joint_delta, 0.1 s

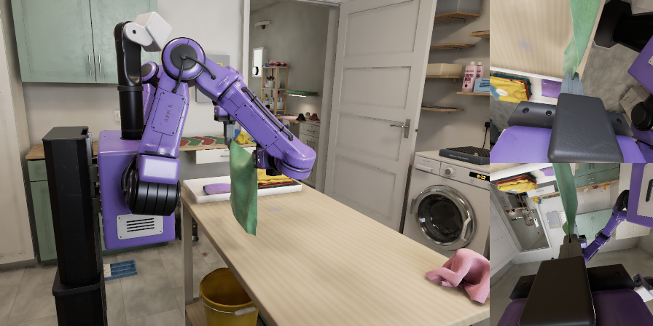R joints 169 -13 -14 128 130 -130 87, 383 -92 1138, -4 98 -17, -100 -4 0, 2. L joints 165 33 49 112 -1 -103 -4, 375 133 1142, 0 0 -100, -100 -3 -1, 2. Torso joints 698. Base. Camera -8 -959 1357, 37 90 -24, 93 -37 2

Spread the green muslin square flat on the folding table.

R500500500500500500500498 L500500500500500500500498 B500500500
